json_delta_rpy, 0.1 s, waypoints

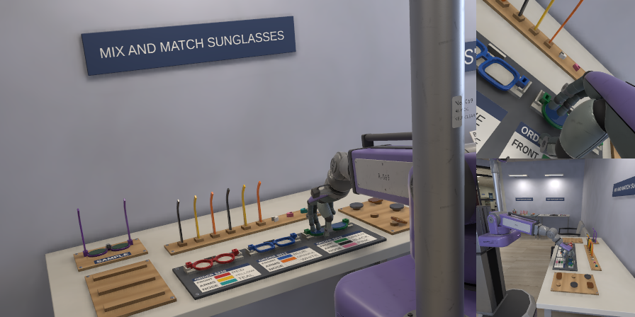R 637 -86 27, 3 0 -100, 100 2 3, 36, tips 15 22 122, 23 74 122, 6 72 121, -8 31 78, -18 33 70. Base. Camera -443 560 534, 91 -36 -22, -39 -92 -10

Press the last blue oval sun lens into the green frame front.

{"arm": {"position": {"x": -2.4, "y": -4.1, "z": 2.9}, "rotation": {"roll": 0.0, "pitch": 1.9, "yaw": 0.1}, "grip": 0.47, "thumb": {"thumb_x": 0.0, "thumb_y": -4.0, "thumb_z": 0.0}, "index": {"index_x": 0.7, "index_y": 3.5, "index_z": 0.0}, "middle": {"middle_x": 0.7, "middle_y": 6.4, "middle_z": 3.0}, "ring": {"ring_x": 0.0, "ring_y": -1.1, "ring_z": -2.0}, "little": {"little_x": 0.3, "little_y": 0.0, "little_z": 0.2}}, "base": {"forward": 0.0, "left": 0.3, "turn_left": 0.0}}
